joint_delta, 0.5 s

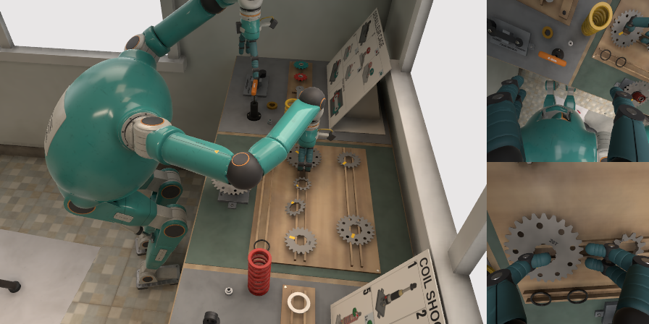R joints 116 80 -65 95 -82 100 -27, 556 -297 18, -1 -3 -100, -33 -94 3, 46, tips 0 -32 129, 12 31 131, -12 31 131. L joints 157 33 -66 71 -62 115 -8, 438 -53 251, 0 0 -100, 0 -100 0, 126, tips 0 75 145, 12 -74 147, -12 -74 147. Torso joints 258. Base. Camera 162 -1197 958, 16 70 -70, 98 -22 0

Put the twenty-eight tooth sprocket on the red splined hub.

R486507500510499484500499t500500500i500500500m500500500
